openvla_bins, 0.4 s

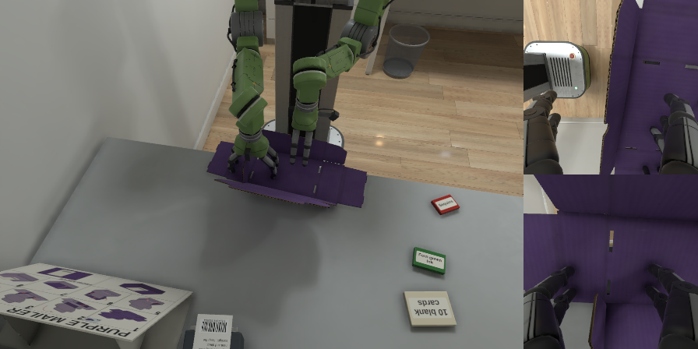R -24 -20 1022, 4 57 82, 98 15 -15, 104, tips 18 -59 147, 18 61 147, -18 61 147, -18 -61 147. L 126 -102 1041, 3 57 82, -22 80 -55, 126, tips 18 82 142, 18 -83 142, -18 -83 142, -18 83 142. Base. Camera 1643, -3 -57 -82

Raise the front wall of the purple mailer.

128 128 128 128 128 128 207 128 127 128 128 128 128 128 127 127 128 128 128 127 134 126 128 128 128 255 128 122 131 128 133 130 128 134 131 128 122 131 128 128 128
